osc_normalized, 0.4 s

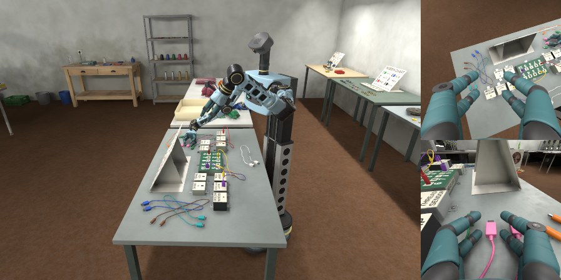R 471 -340 27, 55 76 -35, 81 -58 0, 31, tips 19 -24 131, 19 24 131, -19 24 131, -19 -24 131. L 574 362 504, 39 -40 -83, -71 -70 0, 40, tips 19 28 131, 19 -28 131, -19 -28 131, -19 28 131. Base. Camera 977 1372 888, -34 -84 -43, -92 38 -2

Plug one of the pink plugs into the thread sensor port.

[0.000, 0.000, 0.000, 0.000, 0.000, 0.000, 0.71, 0.000, 0.060, 0.000, 0.000, -0.054, 0.000, 0.000, -0.050, 0.001, 0.000, 0.049, 0.001, 0.000, 0.000, 0.000, 0.000, 0.000, 0.000, 0.28, 0.000, 0.000, 0.000, 0.000, 0.000, 0.000, 0.000, 0.000, 0.000, 0.000, 0.000, 0.000, 0.000, 0.000, 0.000]
